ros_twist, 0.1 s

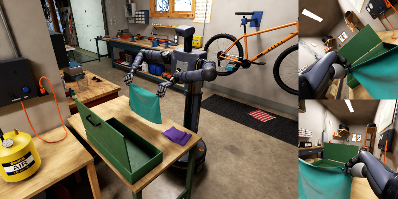R 507 -257 316, 39 68 -62, 83 3 56, 0, tips 15 43 125, 23 52 126, 6 49 127, -13 47 122, -28 49 110. L 506 99 318, 55 5 -83, -83 3 -55, 0, tips 14 -48 123, 24 -54 127, 3 -46 124, -12 -47 122, -28 -49 109. Base. Camera 1371 953 926, -59 -66 -46, -74 68 -2

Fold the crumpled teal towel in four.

right_twist: {linear: {x: 0.000, y: 0.000, z: 0.000}, angular: {x: 0.03, y: -0.02, z: 0.00}}
right_gripper: {position: 0.000}
right_thumb: {thumb_x: 0.000, thumb_y: 0.000, thumb_z: 0.000}
right_index: {index_x: 0.000, index_y: 0.000, index_z: 0.000}
right_middle: {middle_x: 0.000, middle_y: 0.000, middle_z: 0.000}
right_ring: {ring_x: 0.000, ring_y: 0.000, ring_z: 0.000}
right_little: {little_x: 0.000, little_y: 0.000, little_z: 0.000}
left_twist: {linear: {x: 0.003, y: -0.002, z: -0.002}, angular: {x: 0.03, y: -0.04, z: 0.00}}
left_gripper: {position: 0.000}
left_thumb: {thumb_x: 0.000, thumb_y: 0.000, thumb_z: 0.000}
left_index: {index_x: 0.000, index_y: 0.000, index_z: 0.000}
left_middle: {middle_x: 0.000, middle_y: 0.000, middle_z: 0.000}
left_ring: {ring_x: 0.000, ring_y: 0.000, ring_z: 0.000}
left_little: {little_x: 0.000, little_y: 0.000, little_z: 0.000}
cmd_vel: {linear: {x: 0.000, y: 0.000}, angular: {z: 0.00}}
